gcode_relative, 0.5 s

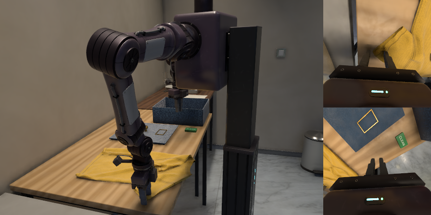R 267 -224 952, 0 0 -100, -34 -94 0, 12. L 149 329 796, 2 -9 -100, 22 -97 10, 40. Base. Camera -270 952 1333, 46 -84 -27, -88 -47 -4

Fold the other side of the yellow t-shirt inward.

T2 G91 G1 X1.3 Y-5.2 Z0.0 A-0.1 B0.1 C0.0 S21.7
